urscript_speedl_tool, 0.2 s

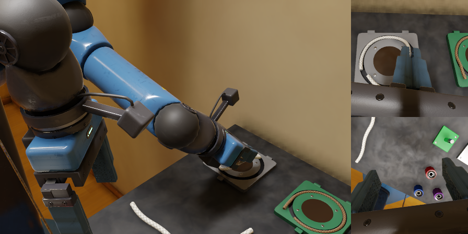R -104 351 318, 14 99 -2, -11 -1 -99, 94. L 146 511 595, 66 63 41, 52 0 -85, 4. Camera 575, -1 57 82, 100 1 0

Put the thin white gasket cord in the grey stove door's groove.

speedl(in_tool([0.000, 0.000, 0.000, 0.00, 0.00, 0.00]), a=5) # right
rq_move(0) # right
speedl(in_tool([-0.019, 0.020, 0.083, -0.17, 0.00, 0.15]), a=5) # left
rq_move(254) # left
